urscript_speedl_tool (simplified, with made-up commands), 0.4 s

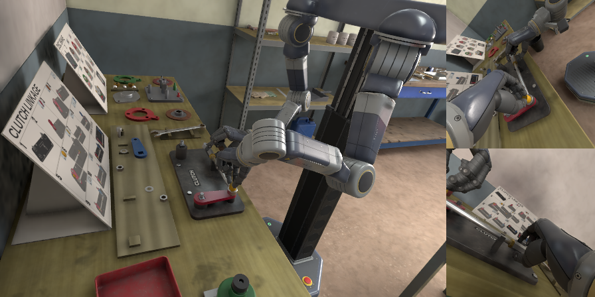R 34 483 774, -74 62 -27, -58 -78 -22, 13, tips 15 27 124, 15 67 126, 6 43 74, -10 40 66, -22 40 59. L 98 453 589, -3 100 3, 35 3 -94, 3, tips 15 -38 124, 24 -56 125, 6 -56 125, -10 -40 66, -22 -40 59. Base. Camera 527, 8 51 85, 99 -15 0

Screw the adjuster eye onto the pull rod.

right: speedl(in_tool([0.000, -0.001, 0.000, -0.01, 0.00, 0.00]), a=5)
right: rq_move(238)
right: set_thumb([-0.001, 0.008, 0.000])
right: set_index([0.000, -0.013, 0.000])
right: set_middle([0.000, 0.000, 0.000])
right: set_ring([0.000, 0.000, 0.000])
right: set_little([0.000, 0.000, 0.000])
left: speedl(in_tool([0.000, 0.000, 0.000, 0.00, 0.00, 0.00]), a=5)
left: rq_move(227)
left: set_thumb([0.000, 0.000, 0.000])
left: set_index([0.000, 0.000, 0.000])
left: set_middle([0.003, 0.002, 0.000])
left: set_ring([0.000, 0.000, 0.000])
left: set_little([0.000, 0.000, 0.000])
set_base([0.000, 0.000, 0.000])
